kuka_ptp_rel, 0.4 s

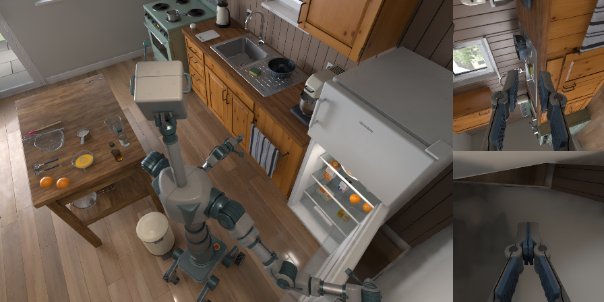R joints -13 58 75 59 58 -92 36, 207 -858 1060, 57 -10 -82, 80 -15 58, 0. L joints 12 -5 -25 119 -26 -60 100, 562 66 1103, 97 -3 -26, -25 20 -95, 24. Torso joints 474. Base. Camera -381 -519 2358, 50 37 -78, 59 -81 -1

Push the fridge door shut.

R: PTP_REL {A1 0.44, A2 -1.20, A3 -0.75, A4 -0.40, A5 -0.29, A6 1.31, A7 -0.95}
R: GRIP(0.3)
